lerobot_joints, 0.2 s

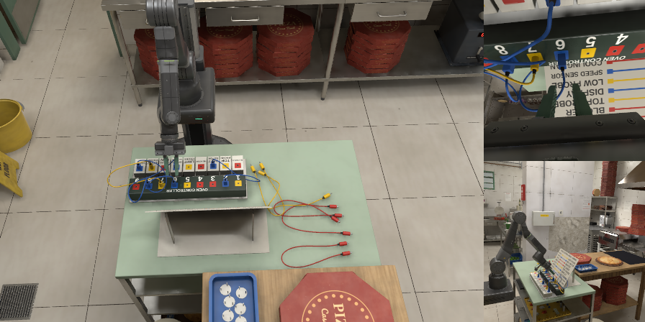R joints 1 30 108 72 1 -73, 537 -27 142, 66 0 -75, 0 100 0, 25. Torso joints 537. Base. Camera 1491 225 1536, -58 1 -81, 3 100 -1
{"j1.pos": 1.2, "j2.pos": 30.4, "j3.pos": 108.0, "j4.pos": 72.2, "j5.pos": 0.8, "j6.pos": -73.1, "grip.pos": 23, "t1.pos": 537.4, "forward.pos": 0.0, "left.pos": 0.0, "turn_left.pos": 0.0}

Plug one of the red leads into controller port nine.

{"j1.pos": 1.6, "j2.pos": 30.4, "j3.pos": 108.0, "j4.pos": 73.9, "j5.pos": 1.1, "j6.pos": -75.1, "grip.pos": 23, "t1.pos": 537.4, "forward.pos": 0.0, "left.pos": -0.1, "turn_left.pos": 0.0}
